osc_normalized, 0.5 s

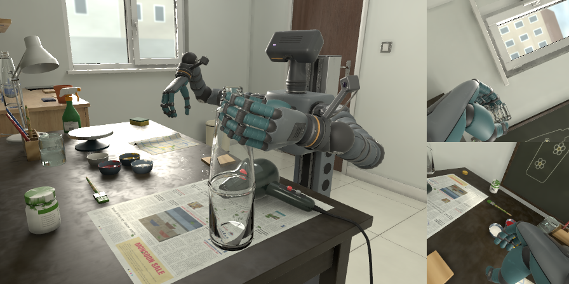R 438 -202 180, -5 25 -97, 98 20 0, 46, tips 15 17 124, 21 77 126, 4 77 125, -12 78 122, -27 80 109. L 654 385 318, 58 -74 34, -79 -62 0, 28, tips 14 -23 124, 20 -65 125, 4 -65 125, -13 -75 121, -28 -82 109. Camera 977 797 392, -54 -79 -28, -82 57 1

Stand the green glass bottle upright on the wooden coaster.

[0.000, 0.000, 0.000, 0.000, 0.000, 0.000, 0.05, 0.000, 0.000, 0.000, 0.000, 0.000, 0.000, 0.000, 0.000, 0.000, 0.000, 0.000, 0.000, 0.000, 0.000, 0.000, 0.035, -0.269, 0.024, 0.000, 0.001, -0.115, 0.73, 0.000, 0.000, 0.000, 0.000, 0.000, 0.000, 0.000, 0.000, 0.000, 0.000, 0.000, 0.000, 0.000, 0.000, 0.000]
